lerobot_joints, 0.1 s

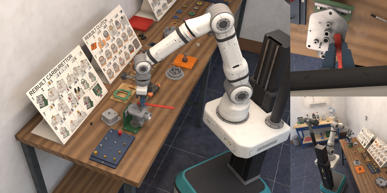R joints 22 15 113 0 52 12, 479 -169 986, -1 1 -100, -57 -82 0, 11. Torso joints 464. Base. Camera 1066 941 2119, -36 -66 -66, -88 47 0
{"j1.pos": 22.1, "j2.pos": 15.1, "j3.pos": 113.4, "j4.pos": 0.2, "j5.pos": 52.0, "j6.pos": 12.5, "grip.pos": 10, "t1.pos": 464.2, "forward.pos": 0.0, "left.pos": 0.0, "turn_left.pos": 0.0}

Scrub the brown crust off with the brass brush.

{"j1.pos": 22.0, "j2.pos": 15.0, "j3.pos": 114.3, "j4.pos": 0.2, "j5.pos": 51.4, "j6.pos": 12.5, "grip.pos": 0, "t1.pos": 464.0, "forward.pos": -0.3, "left.pos": 0.0, "turn_left.pos": 0.0}
